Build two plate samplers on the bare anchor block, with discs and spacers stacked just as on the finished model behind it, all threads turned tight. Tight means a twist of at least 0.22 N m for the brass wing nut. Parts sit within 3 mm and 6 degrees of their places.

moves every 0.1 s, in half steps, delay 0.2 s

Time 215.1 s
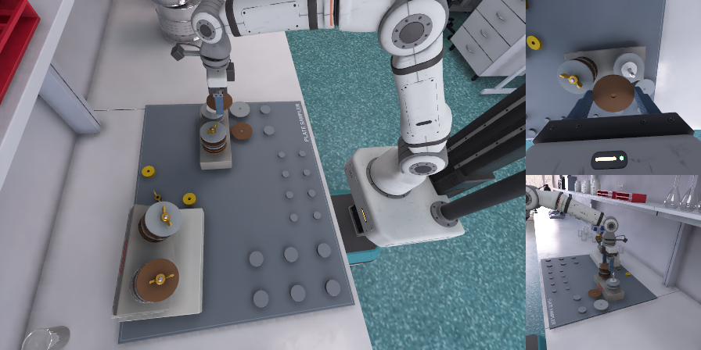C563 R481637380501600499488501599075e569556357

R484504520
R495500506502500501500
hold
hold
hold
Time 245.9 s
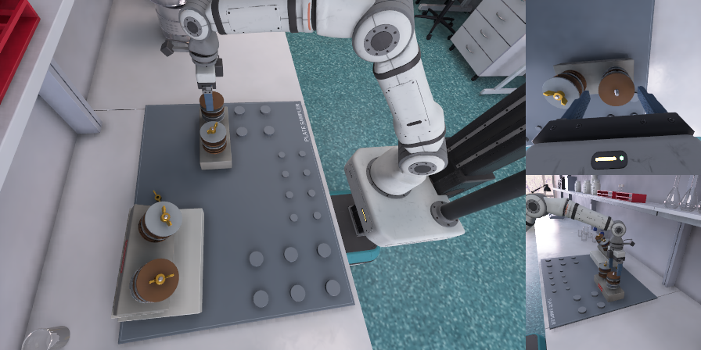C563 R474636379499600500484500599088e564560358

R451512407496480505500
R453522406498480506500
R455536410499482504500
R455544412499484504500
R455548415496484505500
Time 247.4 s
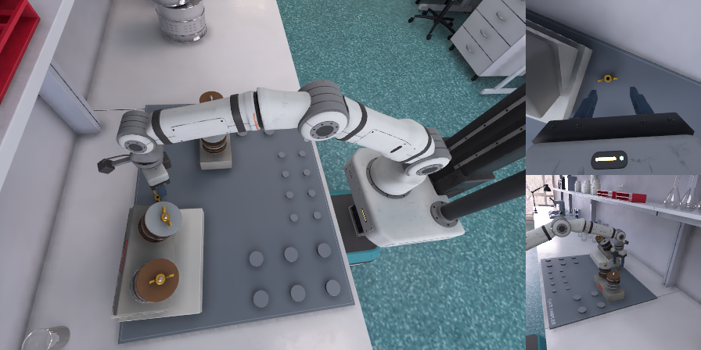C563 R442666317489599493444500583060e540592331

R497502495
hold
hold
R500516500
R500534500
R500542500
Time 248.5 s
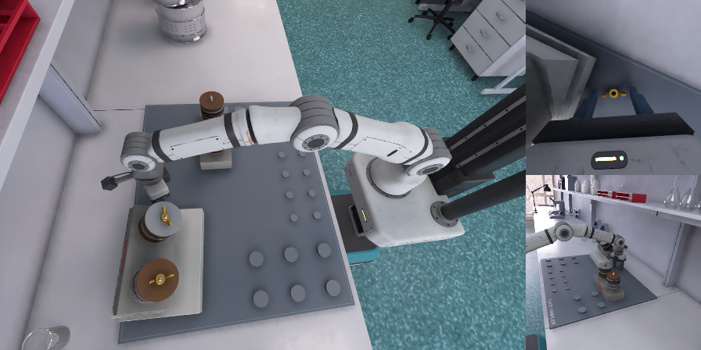C563 R441676315488599492442499582060e538597329

R500500500
hold
hold
hold
hold
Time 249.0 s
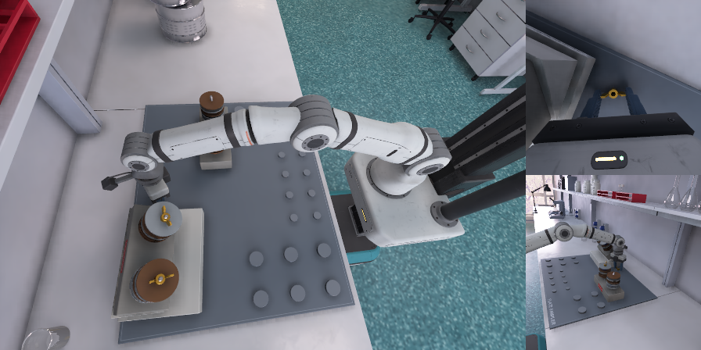C563 R441676315488599492442499582043e538597329

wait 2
R502482504
R505462509
R516444531
R529438554
R538438571
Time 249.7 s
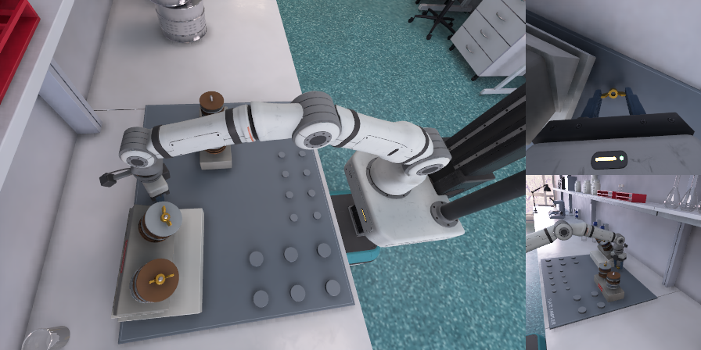C563 R442669317488599493442499582042e540592331

R543440578
R543444581500498497500
R545444582
R543444581
R543442581
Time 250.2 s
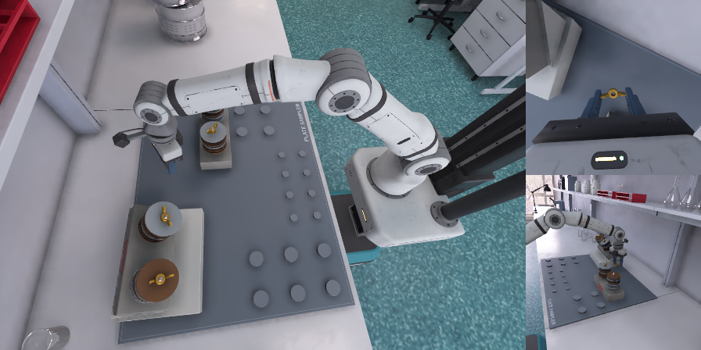C563 R453653339489599492442500581042e550574341

R542444582
R542444582500498500500
R543444581
R545446582
R545452585
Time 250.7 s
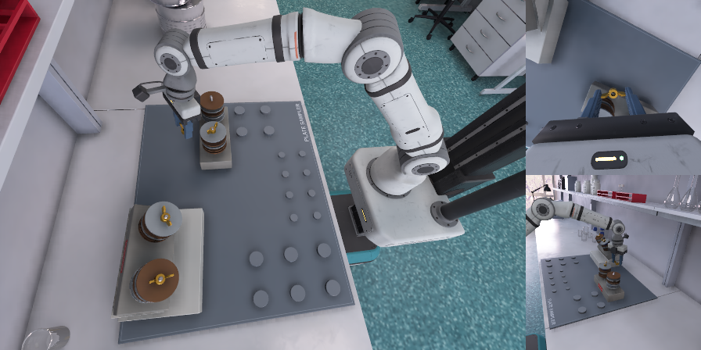C563 R463640358489599491441500581042e560562350

R545462588
R546472586
R543484581
R532492562
R520498542501498498500
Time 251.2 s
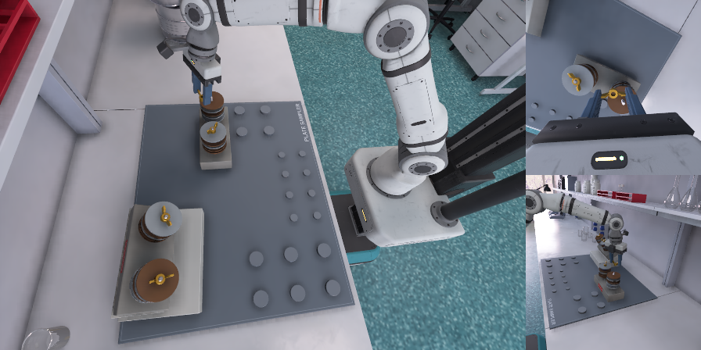C563 R475631382488599491441500581042e569556359

R509500520
hold
hold
hold
R500514500
R500528500
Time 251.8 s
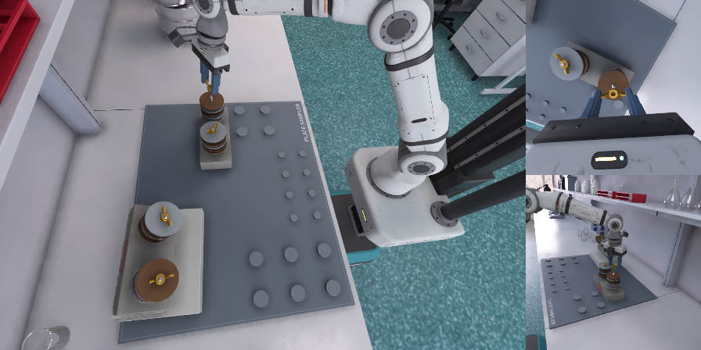C563 R477631385489599492440500580042e570556361

R500532500
R500526500
R500520500
R498518499
R500516500
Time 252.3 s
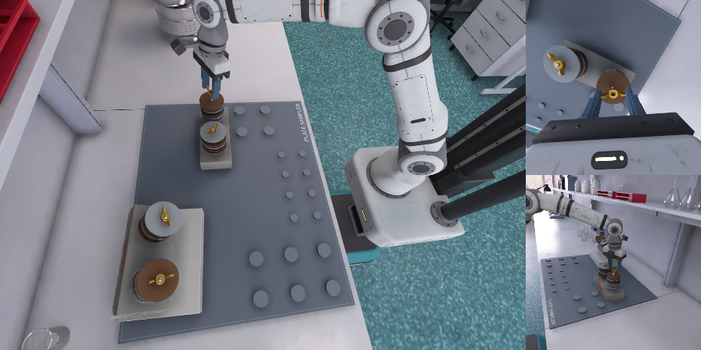C563 R477637385489599492440500580042e569557361

R500514500
R500508500
hold
hold
R498502499500500500513
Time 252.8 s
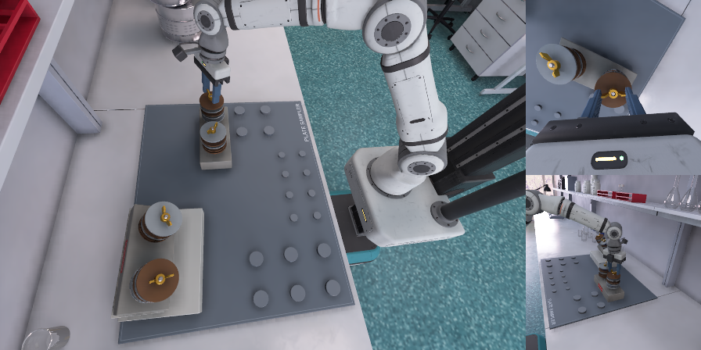C563 R477640385489599492440500580042e569557361

hold
hold
R500502500
hold
hold
R500490500
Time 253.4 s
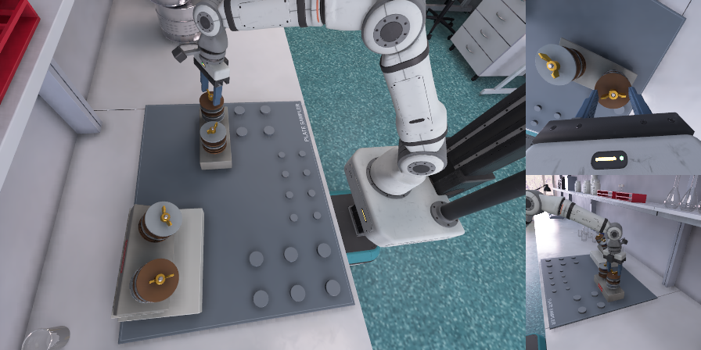C563 R477640385489599492440500580055e569557361

R500476500
R500468500500504500500
R501476498500512500500
R500488500500522497500
R500494500498530496500
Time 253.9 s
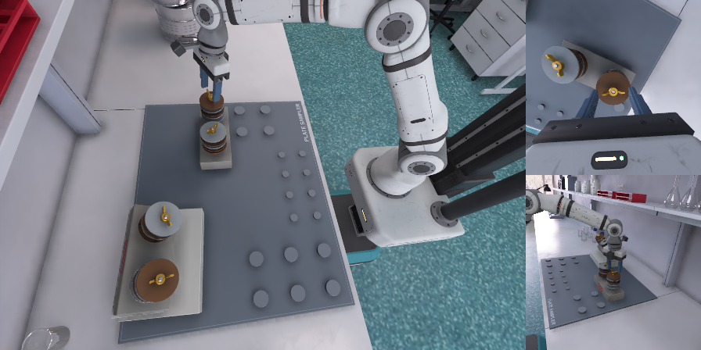C563 R477635385489599492443500582055e570556361

R500498500499544494500
R502500501498558493500
R500500500496568492500
R502502501498572490500
R500500500499572492500
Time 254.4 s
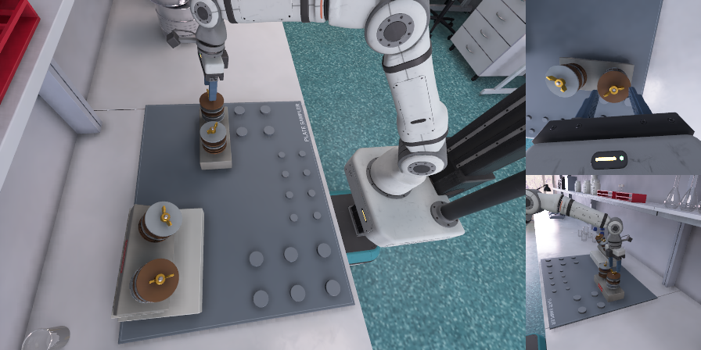C563 R477635386492600495489504599055e569557360

R501500498501574493500
R502500501499574494500
R502500501499574494500
R500500500501572493500
R500500500502566494500
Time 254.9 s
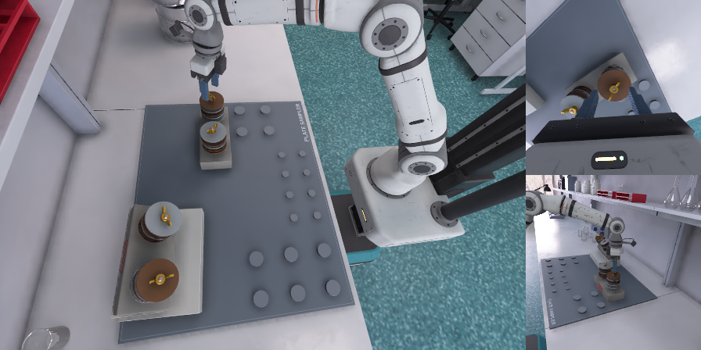C563 R477635386496600498547503588055e567558360

R500500500501556496500
R503498500500540497500
R501500498501524498500
hold
R500500500500502500500
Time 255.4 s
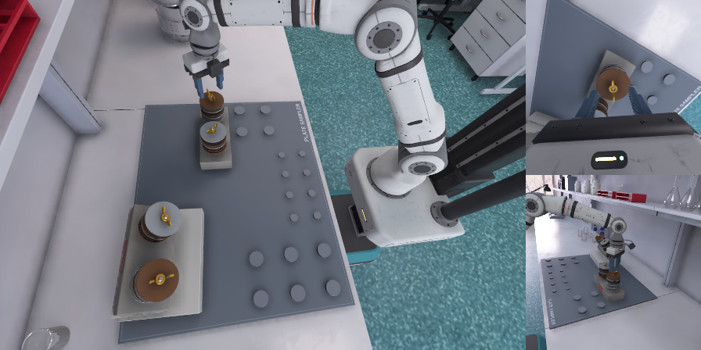C563 R477635385500600500580500560055e565559359

hold
hold
hold
R496508492
R496518486
R497524485
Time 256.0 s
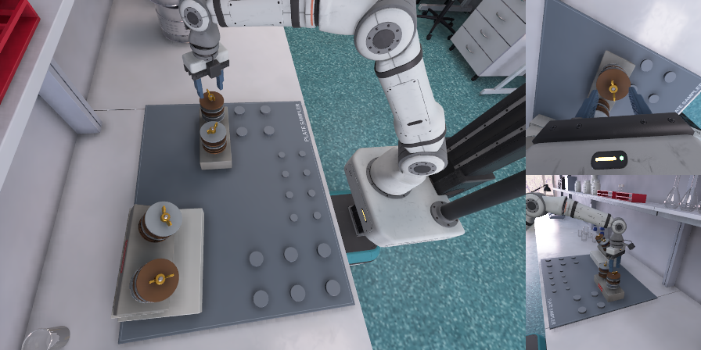C563 R477636385500600500580500560055e565560359

R499520489
R500510487500498500500
R499500482500496500500
R500494477500494500500
R498496473500494500500
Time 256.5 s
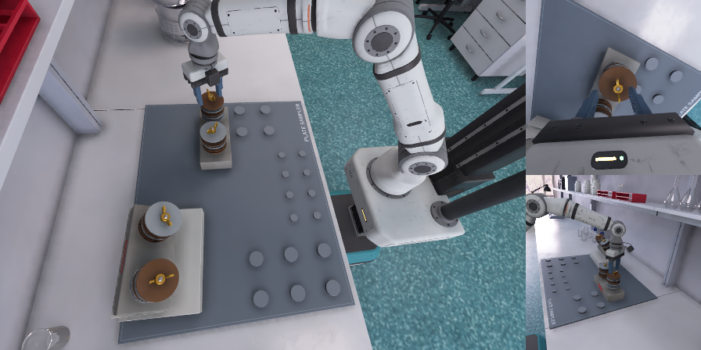C563 R476640381500600500580500561055e564560358

R485498470500494500500
R473500470500494500500
R468500482500494500500
R468502495500494500500
R465500521500494500500
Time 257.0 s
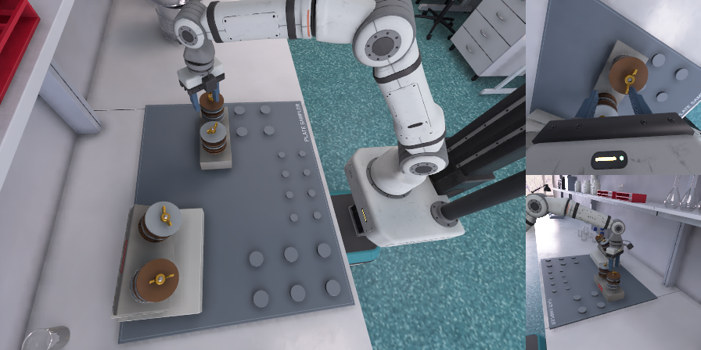C563 R472639375501600501576499565056e562562355

R462500538499494502500
R472500542499494502500
R492500535500494500500
R515500530500494500500
R527500530502492501500
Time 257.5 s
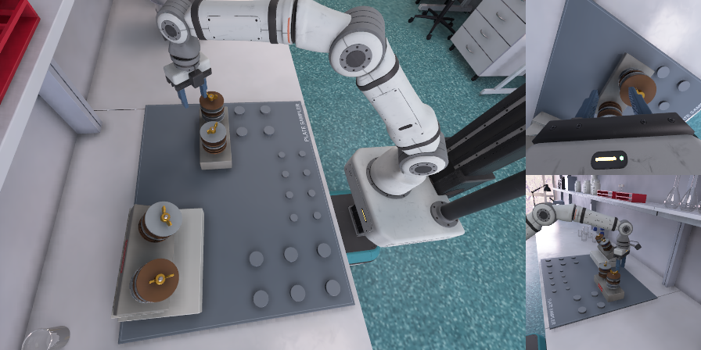C563 R465639382500600500573500569055e555570359

R532500521500492500500
R533500506500494500500
R541500481500494500500
R547498464501494498500
R537498458501494498500
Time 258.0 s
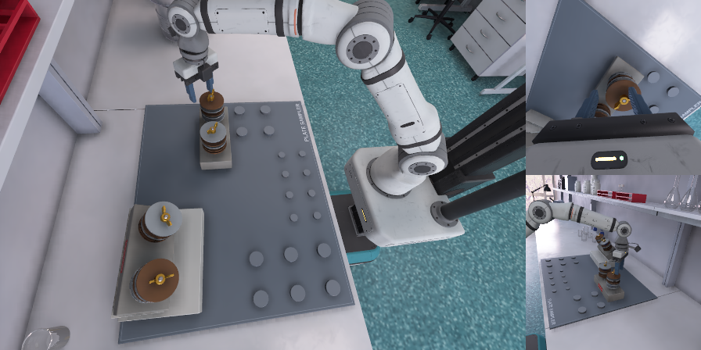C563 R472639385500600500569500572055e562563360

R514498463500494500500
R491500467500494500500
R478500467500494500500
R473500473500494500500
R469500488498494499500
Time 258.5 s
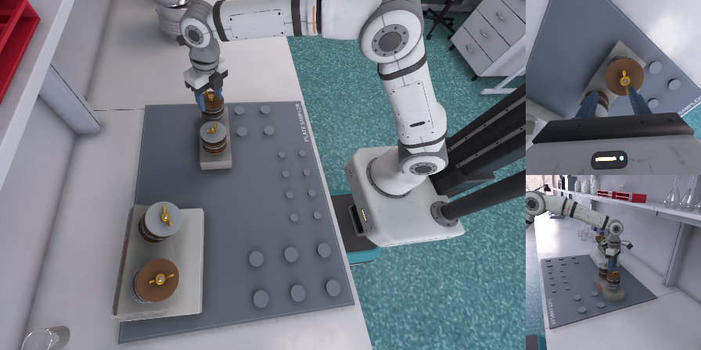C563 R476639376500600501565499576056e565559355

R460500514498494499500
R455502533500494500500
R466502537500494503500
R485502532499494502500
R511498532500494500500
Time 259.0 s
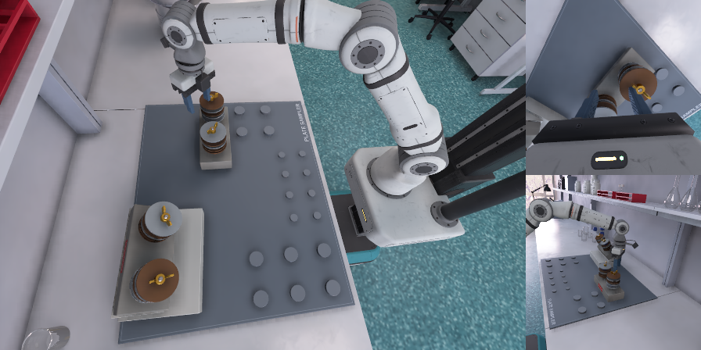C563 R466640378500600500560499580055e557568357

R524498534500494500500
R528498525502494501500
R531500512500494500500
R543500488501494498500
R553500473501494498500
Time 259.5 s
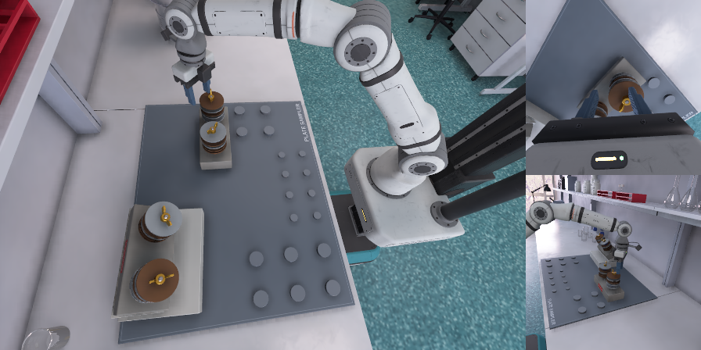C563 R470640384500600500556500583055e560565360

R543498465500494500500
R522498466500494500500
R495500465500494500500
R482500462500494500500
R477500471500494500500
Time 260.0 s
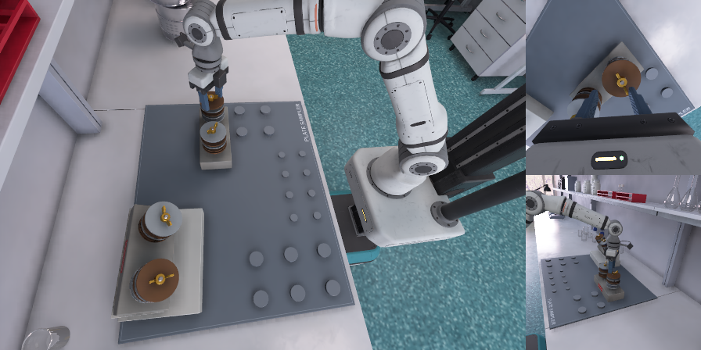C563 R479640378500600500552500586056e567557355

R474500484500494500500
R459500506500494500500
R448500523500494500500
R458502530499494502500
R481502531499494502500
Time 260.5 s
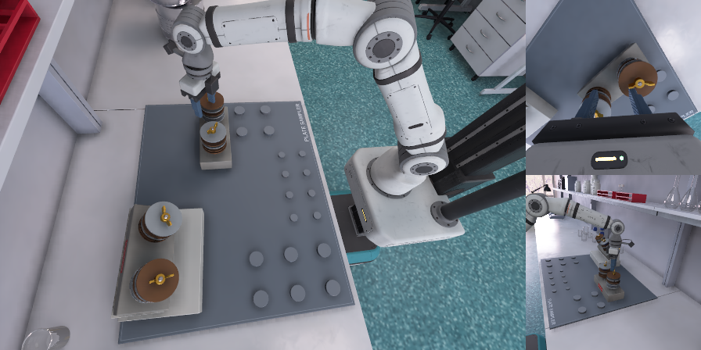C563 R472639374501600501547499588056e560564355

R505498532500494500500
R517498537500494500500
R523500532500494500500
R529500518500494500500
R545498495502492501500
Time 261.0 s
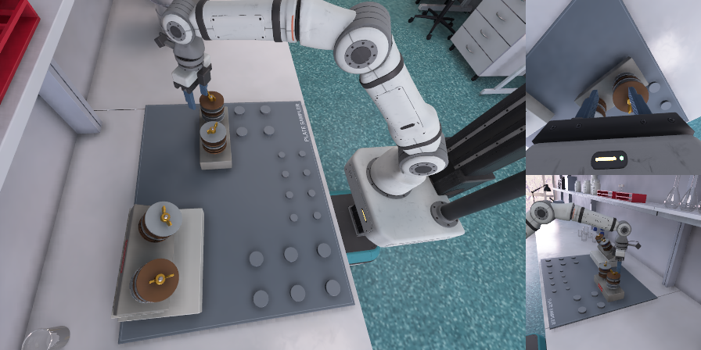C563 R469640382500600500543500590055e559566359

R556498478
R548498472500494500500
R528500471500494497500
R502502466500494497500
R488500460500494500500
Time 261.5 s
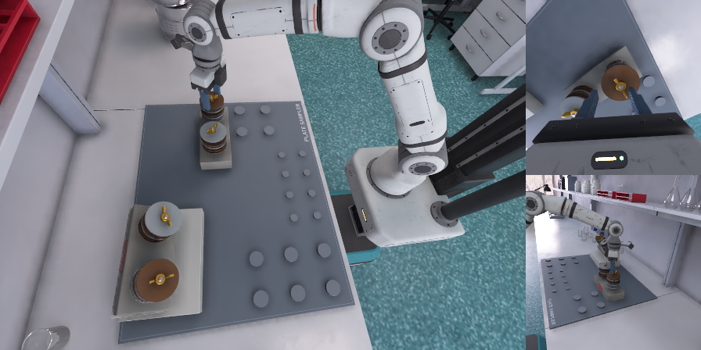C563 R480640380499600500537500593056e568557356

R482500468500494500500
R481500479500494500500
R486500492
hold
hold
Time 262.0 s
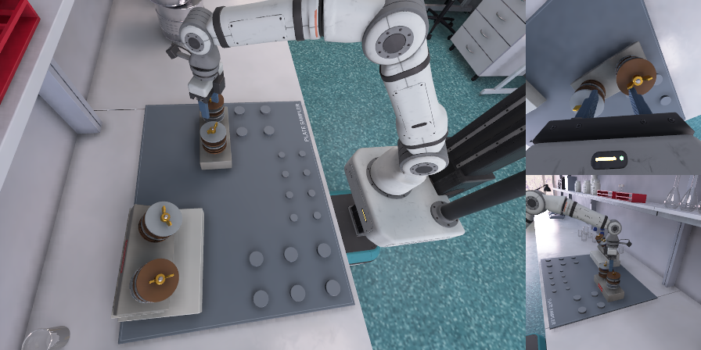C563 R477640373500600501532499595056e566558354

R500500500
R496500502
R473500509500498500500
R452500518500496500500
R454500525500494500500
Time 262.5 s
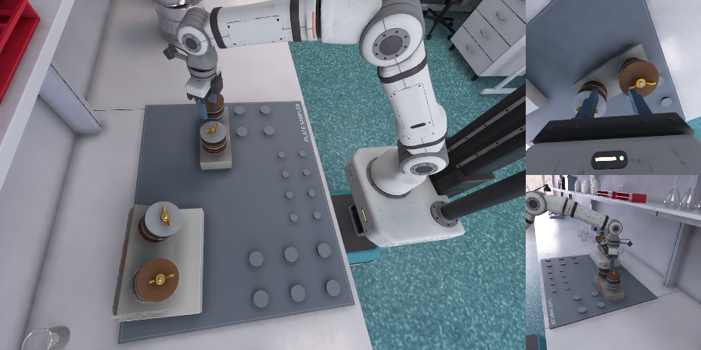C563 R475640373500600501532499595056e564560354

R474502526500492500500
R498498532
R510500539499494502500
R519500533500494500500
R528500523500494500500
